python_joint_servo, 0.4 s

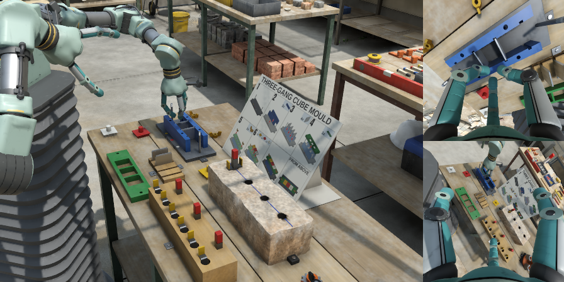R joints 69 35 -20 136 -114 110 -107, 358 -68 467, 19 79 -58, 97 -23 2, 142, tips 0 -82 147, 71 41 147, -71 41 147. L joints 60 72 -75 116 -140 97 -35, 408 404 113, 8 7 -99, 64 -77 0, 16, tips 0 16 146, 13 -8 146, -13 -9 146. Torso joints 456. Base. Camera 882 -1011 831, -21 85 -49, 97 24 0
right.servo_j([1.204, 0.614, -0.341, 2.380, -1.984, 1.913, -1.872])
right.gripper.move(0.142)
right.move_thumb(0.000, -0.082, 0.147)
right.move_index(0.071, 0.041, 0.147)
right.move_middle(-0.071, 0.041, 0.147)
left.servo_j([1.054, 1.253, -1.315, 2.021, -2.446, 1.697, -0.606])
left.gripper.move(0.016)
left.move_thumb(0.000, 0.016, 0.146)
left.move_index(0.013, -0.008, 0.146)
left.move_middle(-0.013, -0.009, 0.146)
torso.move(0.456)
base.move(0.000, 0.000, 0.000)

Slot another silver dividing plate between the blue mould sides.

right.servo_j([1.202, 0.614, -0.343, 2.378, -1.985, 1.913, -1.875])
left.servo_j([1.120, 1.011, -1.322, 2.191, -2.576, 1.911, -0.337])
left.gripper.move(0.018)
left.move_thumb(0.000, 0.017, 0.146)
left.move_index(0.015, -0.009, 0.147)
left.move_middle(-0.014, -0.009, 0.146)
